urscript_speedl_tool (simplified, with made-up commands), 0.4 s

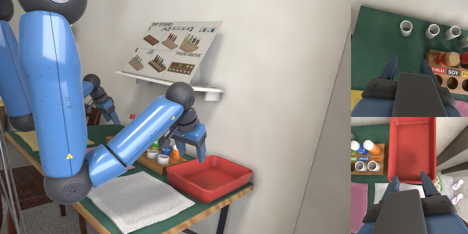R 91 248 740, 31 82 49, 84 0 -54, 59. L -271 295 1213, 40 81 43, 74 0 -68, 62. Base. Camera 384, 3 19 98, 99 -15 0

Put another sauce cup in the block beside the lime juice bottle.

right: speedl(in_tool([0.000, 0.000, 0.000, 0.00, 0.00, 0.00]), a=5)
right: rq_move(94)
left: speedl(in_tool([0.117, -0.042, 0.122, -0.01, 0.01, 0.00]), a=5)
left: rq_move(96)
set_base([0.000, 0.000, 0.000])
